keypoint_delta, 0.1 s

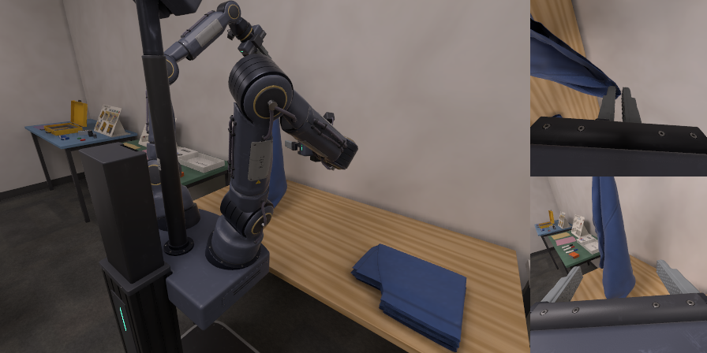R 136 230 857, -27 14 95, 96 0 28, 110. L 7 -30 1164, 62 65 45, 52 -76 39, 9. Base. Camera 1458, 1 38 92, 100 -2 0

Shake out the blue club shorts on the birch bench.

R500500500 L500500500497502498502495501 B500500500
